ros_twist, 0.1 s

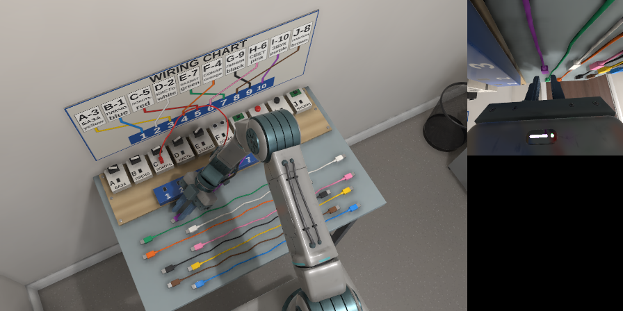R 507 176 35, -16 75 -64, -98 -20 1, 22. Base. Camera 41 237 1358, 39 -20 -90, -44 -90 1

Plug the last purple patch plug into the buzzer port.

twist: {linear: {x: -0.001, y: -0.003, z: -0.047}, angular: {x: 0.16, y: 0.09, z: 0.05}}
gripper: {position: 0.022}
cmd_vel: {linear: {x: 0.000, y: 0.000}, angular: {z: 0.00}}
